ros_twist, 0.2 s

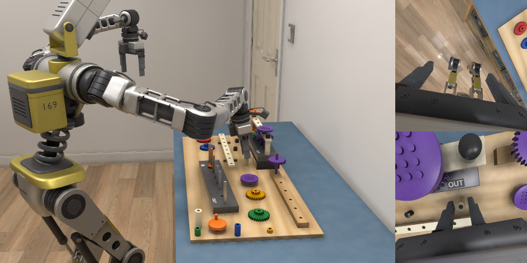R 464 -415 58, 14 -11 -98, -61 -79 0, 28. L 387 116 290, 0 0 -100, 0 -100 0, 110. Base. Camera -598 -1260 610, 66 67 -33, 71 -70 -1

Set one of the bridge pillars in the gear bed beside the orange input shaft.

right_twist: {linear: {x: 0.000, y: 0.000, z: 0.000}, angular: {x: 0.00, y: 0.00, z: 0.00}}
right_gripper: {position: 0.000}
left_twist: {linear: {x: 0.000, y: 0.000, z: 0.000}, angular: {x: 0.00, y: 0.00, z: 0.00}}
left_gripper: {position: 0.110}
cmd_vel: {linear: {x: 0.000, y: 0.000}, angular: {z: 0.00}}
